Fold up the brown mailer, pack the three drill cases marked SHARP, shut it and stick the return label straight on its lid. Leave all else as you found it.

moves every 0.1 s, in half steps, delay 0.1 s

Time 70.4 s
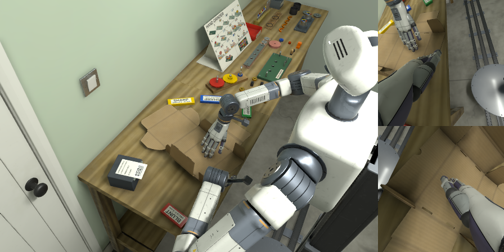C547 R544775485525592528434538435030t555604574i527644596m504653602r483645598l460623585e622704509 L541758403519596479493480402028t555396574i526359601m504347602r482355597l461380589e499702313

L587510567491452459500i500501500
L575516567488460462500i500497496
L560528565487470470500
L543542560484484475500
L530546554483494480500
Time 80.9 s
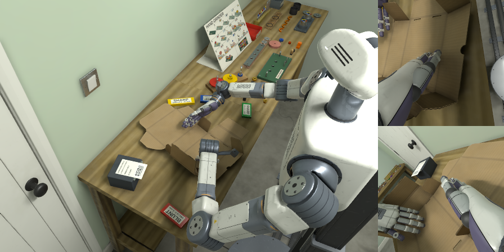C547 R523762498504532405402519503030t555604574i527644596m504653602r483645598l460623585e609713506 L525776437498593463499463407030t555396574i527357597m504346601r482355597l461380588e517720351

L500530482467498498500m502526519
Lm501525517
Lm501524517
Lm501523517
Lm501522517
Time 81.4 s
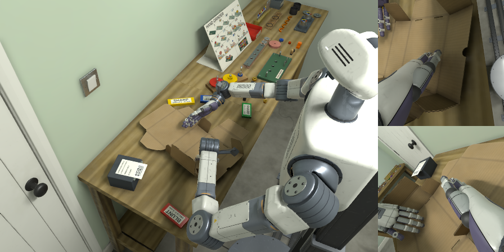C547 R523762498504532405402519503030t555604574i527644596m504653602r483645598l460623585e609713506 L525775437498593462499462407028t555396574i527357597m505350605r482355597l460379588e517720351

R493502505500498500500 Lm500522517
R488502511500492503500 Lm500521517
R495504503500490503500 Lm500521516
R512508487 Lm500520516
R531512474505498507500
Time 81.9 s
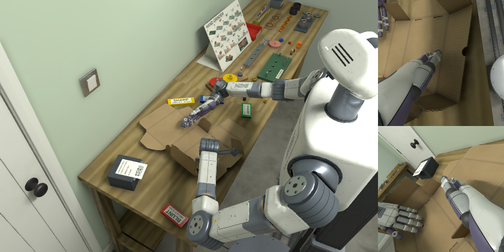C547 R522762498507532406402518499030t555604574i527644596m504653602r483645598l460623585e605713506 L525775436498593462499462407029t555396574i527357597m505349604r482355597l460379588e517720351

R537510474507500519500 Lm499519516
R540510474510498531500l500501499
R544512469511496539500 Lm499518515
R545516465511492542500l499500499
R548520465508490539500 Lm499518515
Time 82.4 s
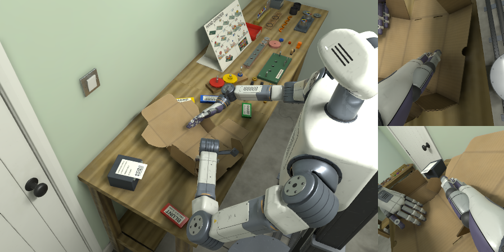C547 R529763494502541409400501498030t555604574i527644596m504653602r483645598l461625583e620715504 L525775436498593462499462407029t555396574i527357597m505348604r482355597l460379588e517720351

R549524466505488537500l499498502 Lm499518515l500501500
R551530467503484532500l498498502e528516477 Lm499517515
R549536469504482528500l498499500e517514481 Ll500498497
R548542470504480522500l498499501 Ll499496495
R547548475504478517500l497499499 L499532489
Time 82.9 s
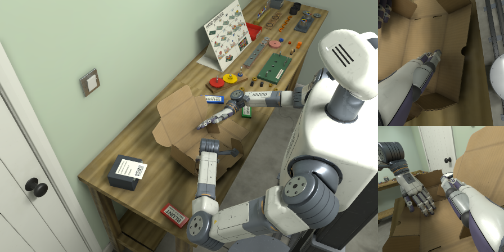C547 R541765486495553415409463482030t555604574i527644596m504653602r483645598l461623586e629718500 L526775436498592462499462408029t555396574i527357597m504347602r482355597l461381590e517720351

R543554479505478512500l497499499
R533550487503482505500l497499498 L499518499
R515536495497490497500l496500497 L498492511m500518516
Rl496500497 L512468511480496498500
Rl496501497 L539450489493494499500
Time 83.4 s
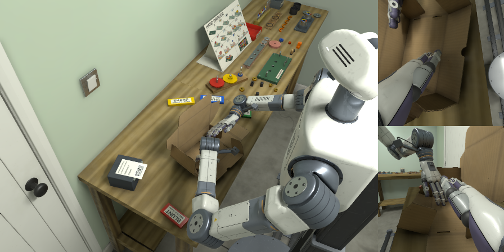C547 R550772482498562421420452465030t555604574i527644596m504653602r483645598l461623583e630720498 L526774437499591459499459409028t555396574i527357597m503350606r482355597l460380589e516719354

Rl496498501 L575454473510492498500m501504504
Rl497497503 L601474464524490500500m501490492
Rl497497504 L620498470531490501500m501487489
Rl497497504 L628512483534492501500m500489489
R504520498l497497504 L622522496535488494500m500492492
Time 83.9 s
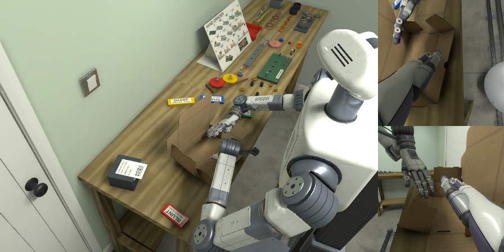C547 R550772482498562421420451464030t555604574i527644596m504653602r483645598l460624581e631720498 L545766431501596471506471404025t555396574i527357597m504355611r482355597l460380588e522725344

Rl498497505 L605534502539478481500m500495494e577538432
L590542505541472472500m500497497
L578544508542470468500
R503522497489500488500l498496504 L563554511537474474500
Rl497497503 L535572512529484488500
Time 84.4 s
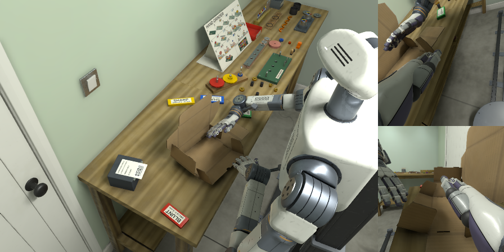C547 R550772482498562421421451464030t555604574i527644596m504653602r483645598l460624583e631720498 L573774432518598507523502403030t555396574i527357597m504347602r482355597l460379588e543734327

L513566509518494500500
L500538506509498502500
hold
L495502503
hold
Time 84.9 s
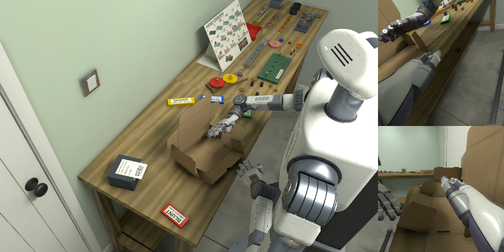C547 R550772482498562422421451464030t555604574i527644596m504653602r483645598l460623584e631720498 L578785434522595523530516406030t555396574i527357597m504347602r482355597l460379588e554736320

L497502503
hold
Rl498498503 L500502503500500500500
hold
Rl498497504
Rl498496505 L499500504
R505522497
Rl498495505 Ll500501500
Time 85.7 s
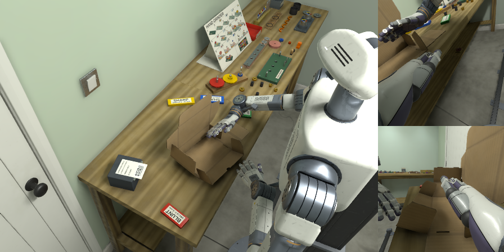C547 R549772482497562422421451464030t555604574i527644596m504653602r483645598l460624584e631720498 L578785434521595523530516406030t555396574i527357597m504347602r482355597l460379588e554736320

Rl498494506 L496504504
L489512509503500503500l500498497
Rl497498502 L480518517503500505500
L474514523502500504500
L472502529l499497496
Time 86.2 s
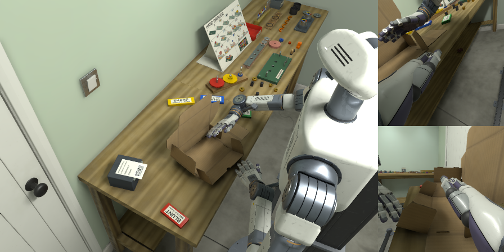C547 R550772482497562422421451463030t555604574i527644596m504653602r483645598l461622587e631720498 L576787436519595524530518406030t555396574i527357597m504347602r482355597l461380589e554736321

Rl497498502 L479478524498500496500l499497496
Rl497498502 L485460516494500492500e463494518
Rl497498502 L484452515493500493500
L477454523493500493500
L468462530492500491500m500499498r499498498
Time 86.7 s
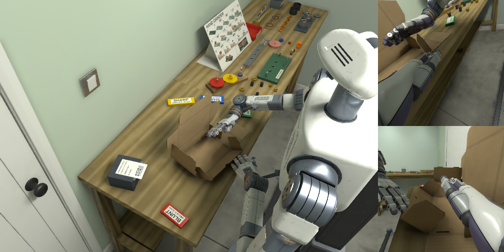C547 R549772482497562422421451463030t555604574i527644596m504653602r483645598l460624585e631719498 L572780440523595521530513406029t555396574i527357597m504348603r483357599l461380588e547735326

R504524496491500489500 L461468538491500489500
R500536497503502503500l497497502 L457478542492500491500m499497497r499497496
R496550499515504516500 L457488542m499498498r499497496
R493556502523504526500 L469494529m499498497r498496495
R489556503526504528500l498497503 Lm499498497
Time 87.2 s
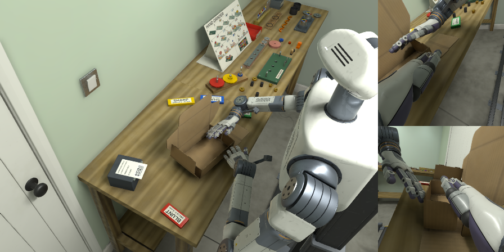C547 R548776483488570430427446459030t555604574i527644596m504653602r483645598l459623585e632720496 L564774448529594516531507405029t555396574i527357597m505347603r484358600l461379588e538733336

R485554505527504530500l498496504e499516480 Lr498494493
R483550507526504525500l499496504 L495502503497500503500m499498498r498494493
R490540505513502512500 L495496493491504513500r498494493
R496530502500500500500t498501501l500497504 L498490482484508524500m499499499
Rt498500503l501498503 L501486474479508530500m500500501r498496495
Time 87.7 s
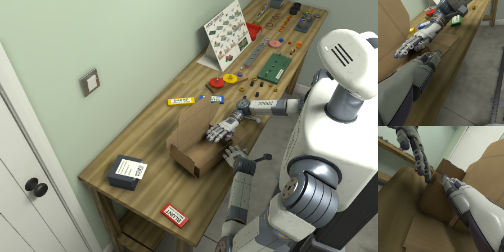C547 R544782486467579448440440447028t555605571i527644596m504653602r483645598l458620587e634723492 L563773446524596511529504404030t555396574i527357597m504345600r482354596l460379588e537733337

Rt499499503l501498502 L501488469479510530500m501501502r500499500
R501528499t499499504l501500501 L488486460482512527500r501502503e476488503
L469488448486514522500m501500500r501503504e460480478
R500528497t498498504l500501500 L439492427492518512500m500500499e441464434
Rt497499505l500499501 L412494406497524503500m500500499e426442394
